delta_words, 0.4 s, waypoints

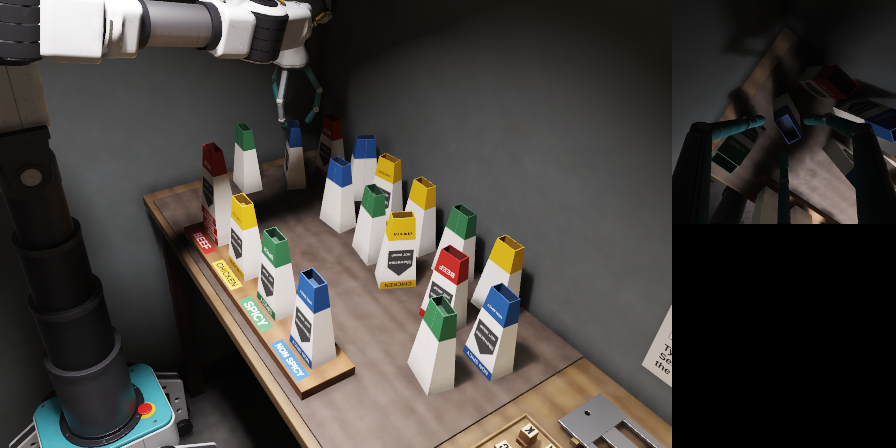R -92 629 1342, 0 100 0, 67 0 -75, 67, tips 0 -40 199, 35 20 199, -34 20 200. Base. Camera 1616, 2 58 82, 100 -3 0

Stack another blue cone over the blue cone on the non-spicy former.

R left 1 down 32 close 33t500515500i487492500m514492500 B500500500
